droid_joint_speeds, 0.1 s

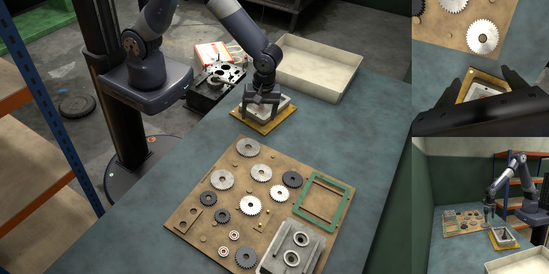R joints -7 41 88 1 51 64, 514 55 113, 0 1 -100, -85 -53 0, 86. Torso joints 520. Base. Camera 800 -662 811, -39 56 -73, 82 58 0

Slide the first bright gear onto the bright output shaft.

[0.41, 0.32, -0.10, 0.00, -0.16, -0.40, 0.16, 0.000, 0.000, 0.000, 0.00]
